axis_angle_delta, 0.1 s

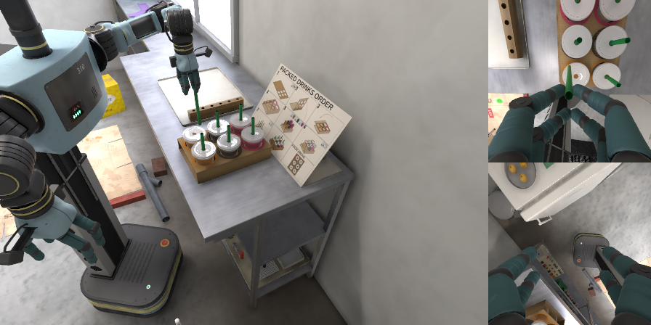R 308 -413 1188, 0 0 -100, -100 -9 0, 84, tips 18 -50 132, 19 50 131, -19 50 131, -19 -50 131. L 368 211 1173, 1 2 -100, 58 -82 -1, 6, tips 19 10 131, 19 -12 131, -19 -4 131, -19 8 131. Base. Camera 673 -648 1698, -9 71 -70, 99 14 1

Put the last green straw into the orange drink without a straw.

right position: 0.0 0.0 0.0; index: 0.0 0.0 0.0; middle: 0.0 0.0 0.0; ring: 0.0 0.0 0.0
left position: -1.2 -3.5 -0.1; rotation: -0.85 0.51 0.15 0.7; gripper: 0.0; thumb: 0.0 -0.3 -0.1; index: 0.0 0.6 -0.2; middle: 0.0 0.6 -0.3; ring: 0.0 -0.5 -0.2
base: 0.0 0.0 0.0
